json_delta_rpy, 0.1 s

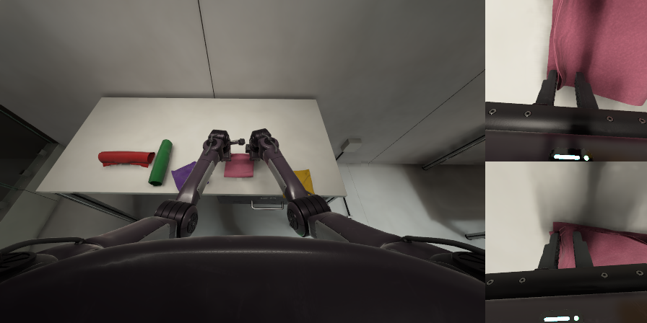R 615 -47 904, 21 13 -97, -98 -3 -22, 18. L 611 72 903, 20 -12 -97, -98 -3 -20, 25. Base. Head 0 58. Camera 126 0 1640, 53 0 -85, 0 -100 0

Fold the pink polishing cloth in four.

{"right": {"grip": 0.22}}
